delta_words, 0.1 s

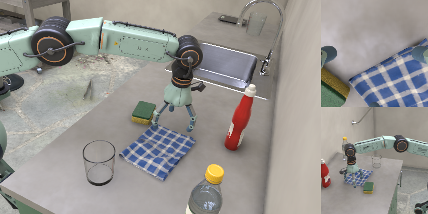R 96 517 684, -4 100 6, 1 7 -100, 110, tips 0 -63 147, 54 31 146, -55 32 147. Camera 1469, 6 56 82, 99 -11 0

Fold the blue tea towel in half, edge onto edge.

R right 1 down 7 away 1 ccw 1 close 16t500503500i490494500m510495500
